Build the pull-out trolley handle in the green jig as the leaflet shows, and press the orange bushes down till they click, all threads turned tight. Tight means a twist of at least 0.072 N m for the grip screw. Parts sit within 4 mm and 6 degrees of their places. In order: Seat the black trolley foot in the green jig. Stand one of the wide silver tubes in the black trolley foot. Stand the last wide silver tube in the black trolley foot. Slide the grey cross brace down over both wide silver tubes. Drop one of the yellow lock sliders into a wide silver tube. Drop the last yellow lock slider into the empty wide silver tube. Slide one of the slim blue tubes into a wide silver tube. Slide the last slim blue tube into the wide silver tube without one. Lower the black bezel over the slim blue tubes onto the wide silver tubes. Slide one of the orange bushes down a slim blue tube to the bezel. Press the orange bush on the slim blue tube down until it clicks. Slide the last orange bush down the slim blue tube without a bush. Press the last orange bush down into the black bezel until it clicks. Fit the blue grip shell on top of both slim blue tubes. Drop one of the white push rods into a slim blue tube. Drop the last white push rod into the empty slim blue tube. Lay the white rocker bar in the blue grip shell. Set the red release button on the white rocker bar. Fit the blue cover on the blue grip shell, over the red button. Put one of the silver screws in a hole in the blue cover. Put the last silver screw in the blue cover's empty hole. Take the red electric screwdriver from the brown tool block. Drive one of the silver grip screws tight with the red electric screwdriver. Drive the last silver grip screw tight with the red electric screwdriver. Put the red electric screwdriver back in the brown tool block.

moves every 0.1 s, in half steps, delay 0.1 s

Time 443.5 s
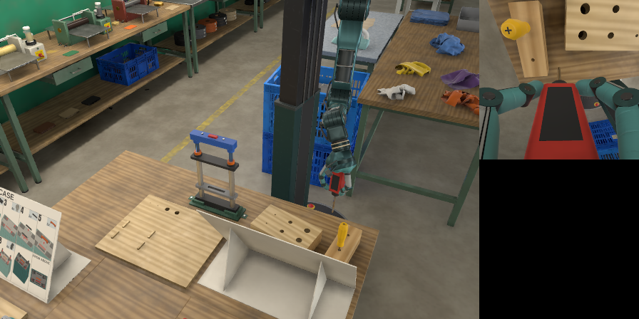C536 R580722516500600502462498592041t500471652i526515652m476514651e590676595

R556552465498494499500t501537478i460465466m536484475
R542538472498496499500t501537478i460465466m536484475
R529524482t501538478i460465465m536484475
R518512488497498501500t501538477i459465465m536484475
R509506493t501538478i460465465m536484475
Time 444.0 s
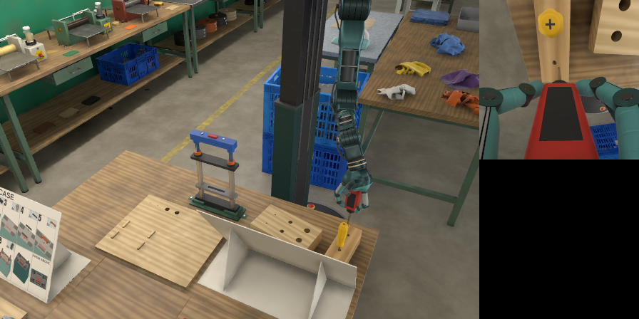C536 R592733509500600502458498591041t500471652i526515652m476514651e594674590

R506504496t501537478i460465466m536484475
Rt501537478i460465466m536484475
Rt501538478i460465465m536484475
Rt501538477i460465465m536484475
R500498500t501538478i460465466m536484475
Rt501537478i460465466m536484475
R500502500t501537478i460465466m536484475
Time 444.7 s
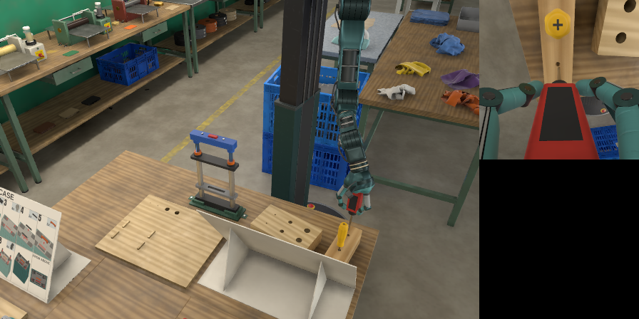C536 R593734508499600501458499591041t500471652i526515652m476514651e595674589

R503512499t501538478i460465465m536484475
R503520499t501538478i460465465m536484475
R503522499t501538478i460465465m536484475
R500518500t501537478i460465466m536484475
R500512500t501537478i460465466m536484475
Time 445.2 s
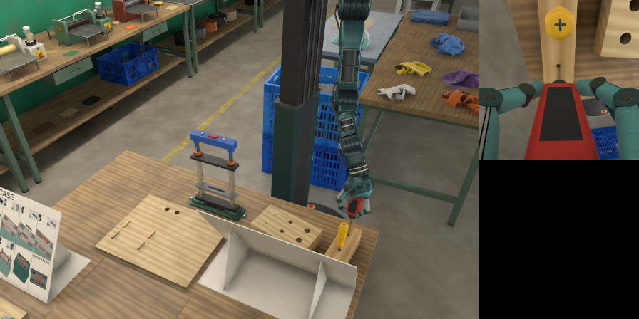C536 R593739508499600501458499591041t500471652i526515652m476514651e595674589

R500508500t501538478i460465465m536484475
Rt501538478i460465465m536484475
Rt501538478i460465466m536484475
Rt501537478i460465466m536484475
Rt501537478i460465466m536484475
R501504503t501538478i460465465m536484475
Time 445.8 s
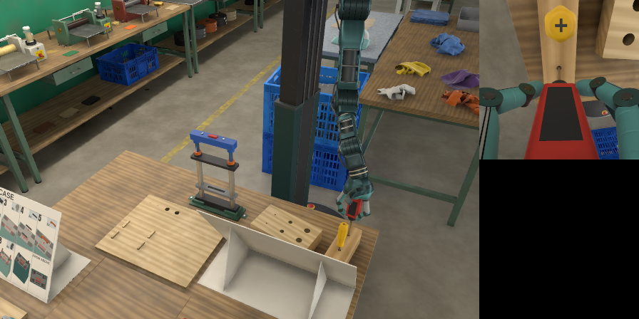C536 R593741508499600501458499591041t500471652i526515652m476514651e595674588

R502520501t501538478i460465465m536484475
R500536500t501538478i460465466m536484475
R500548500t501537478i460465466m536484475
R500546500t501537478i460465466m536484475
R499536502t501538478i460465465m536484475
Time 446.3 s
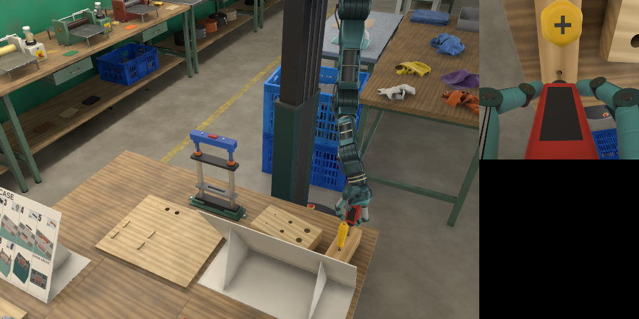C536 R594749508499600501458499591041t500471652i526515652m476514651e595673586

R499524502t501538477i459465465m536484475
R499516502t501538478i460465465m536484475
R500510500t501537478i460465466m536484475
R502504501t501537478i460465466m536484475
Rt501538478i460465466m536484475
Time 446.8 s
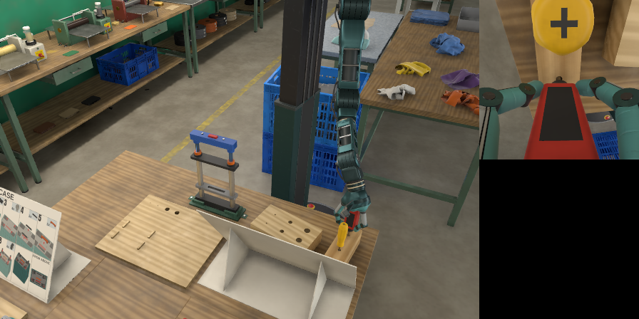C536 R593755508499600501458499591041t500471652i526515652m476514651e594671584

Rt501538477i460465465m536484475
Rt501538477i460465465m536484475
R500500500t501524489i470478483m524490488
Rt500504499i495495499m505498499
Rt500499500i501500500m499500500
Rt500499500m499500500
Rt500499499i501500499m499501499
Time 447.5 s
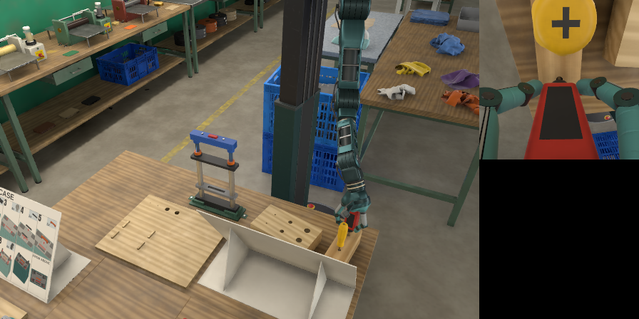C536 R594755508499600501458499591046t500469652i528516653m474515652e594671584

Rt500499499i501501499m498501499
Rt500493500i505503500m493504500
Rt500490500i508505500m491505500
Rt500493501i506503501m493504501
hold
hold
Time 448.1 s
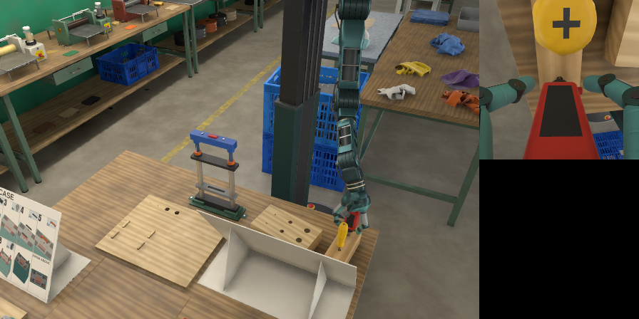C536 R594755508499600501458499591065t500459652i536521653m466520652e594671584

hold
R500480500
R499458502
R499432502
R499414502
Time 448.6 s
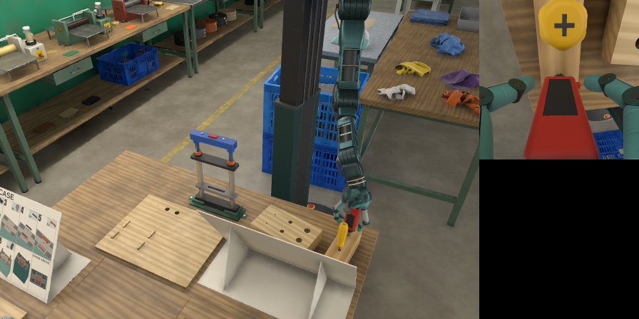C536 R594749508499600501458499591066t500459653i536521653m465520652e595672586

R500402500
R500404500
R500412500
R500424500
R500444500
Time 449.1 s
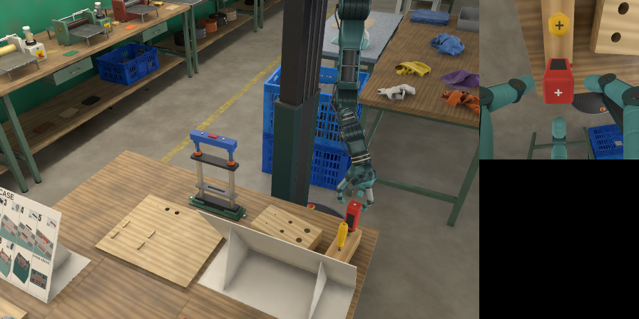C536 R593725508499600500458499591066t500459653i536521653m465520652e595674589

R500462500
R500476500
R501484498
R501492498
hold
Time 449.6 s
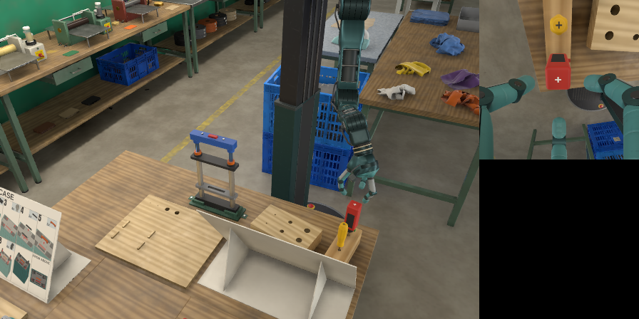C536 R593717508499600501458499591066t500459653i536521653m465520652e595673588

hold
hold
hold
hold
hold
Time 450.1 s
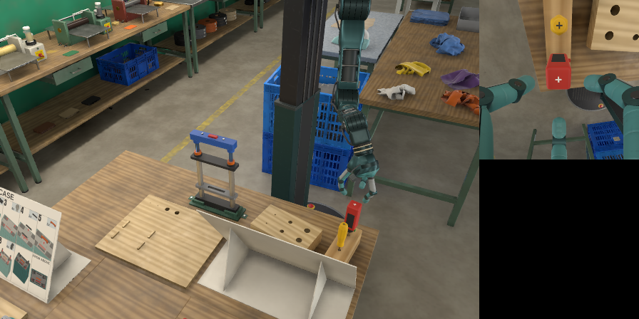C536 R594717508499600501458499591066t500459653i536521653m465520652e595673587

hold
hold
hold
hold
hold
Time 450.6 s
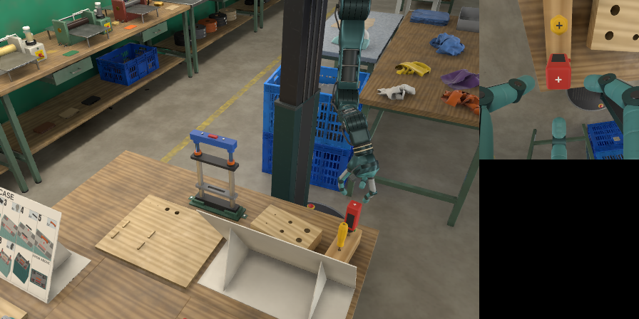C536 R594717508499600501458499591066t500459653i536521653m465520652e595673587

done
